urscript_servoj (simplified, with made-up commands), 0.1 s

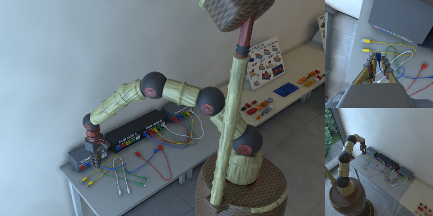R joints -37 47 27 63 0 43 9, 596 427 113, 0 -1 -100, 47 -88 1, 15. Torso joints 344. Base. Camera -592 879 1423, 65 -46 -61, -57 -82 3
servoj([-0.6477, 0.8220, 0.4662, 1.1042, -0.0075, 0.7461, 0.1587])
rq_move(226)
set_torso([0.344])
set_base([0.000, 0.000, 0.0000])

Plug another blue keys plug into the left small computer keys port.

servoj([-0.6421, 0.8857, 0.4448, 1.0451, -0.0084, 0.7567, 0.3281])
rq_move(237)
set_base([0.000, 0.000, 0.0005])
